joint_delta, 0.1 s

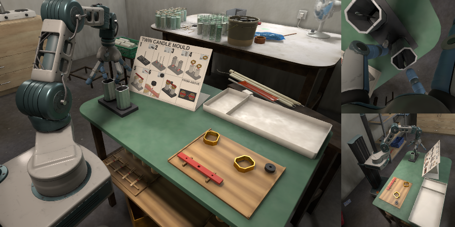R joints -59 39 32 79 -9 73 -59, 538 317 131, -8 1 -100, 4 100 1, 61, tips 0 -40 157, 124 0 138, 0 40 157, -124 0 138. Torso joints 596. Base. Camera -123 -501 602, 68 48 -55, 58 -82 0

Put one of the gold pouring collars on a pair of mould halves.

R509539444544511485493518t500491500i500500500m500510500r501500500 B500500500
